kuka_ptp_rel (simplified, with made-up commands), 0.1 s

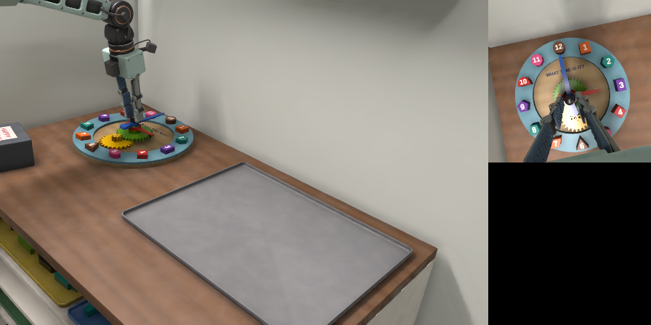R joints -29 68 -45 54 44 62 -6, 730 130 90, 18 0 -98, -2 -100 0, 29. Torso joints 320. Base. Camera -143 -873 639, 72 51 -46, 61 -79 8

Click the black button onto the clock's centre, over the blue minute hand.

PTP_REL {A1 -0.04, A2 -0.50, A3 -0.09, A4 0.03, A5 -0.24, A6 0.42, A7 0.08}
GRIP(35.1)
